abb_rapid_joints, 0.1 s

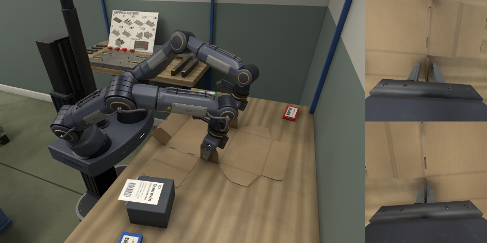R joints -15 61 9 49 -21 92 26, 565 -45 866, -25 0 -97, -1 100 0, 2. L joints -8 51 -5 55 -14 91 9, 563 189 884, -26 0 -97, 0 100 0, 30. Torso joints 408. Base. Camera 805 -650 1471, -40 72 -57, 88 47 -3
T_ROB_R: MoveAbsJ [-15.1,60.8,9.4,48.7,-20.9,92.4,26.3], vmax, fine, tool0;
T_ROB_R: g_MoveTo 2.3;
T_ROB_L: MoveAbsJ [-8.4,50.6,-4.9,55.2,-14.0,91.4,9.4], vmax, fine, tool0;
T_ROB_L: g_MoveTo 29.6;
Set_torso [407.6];
Set_base [0.0,0.0,0.0];

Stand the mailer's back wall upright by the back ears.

T_ROB_R: MoveAbsJ [-16.0,54.6,8.7,59.3,-23.1,82.0,29.1], vmax, fine, tool0;
T_ROB_R: g_MoveTo 0.0;
T_ROB_L: MoveAbsJ [-8.9,48.6,-5.0,58.3,-14.1,90.1,10.0], vmax, fine, tool0;
Set_base [0.0,-0.2,0.0];
